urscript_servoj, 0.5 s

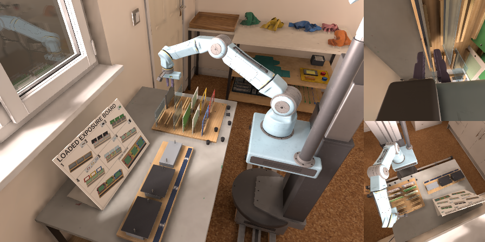R joints 17 58 8 59 -28 75 58, 712 -160 882, 0 0 -100, -100 -2 0, 18. Torso joints 490. Base. Camera 238 1016 1665, 24 -72 -65, -95 -31 -1
servoj([0.2971, 1.0128, 0.1310, 1.0242, -0.4932, 1.3099, 1.0164])
rq_move(191)
set_torso([0.490])
set_base([0.000, 0.000, 0.0000])

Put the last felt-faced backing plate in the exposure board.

servoj([0.2980, 1.0382, 0.1294, 1.0416, -0.4790, 1.2577, 1.0359])
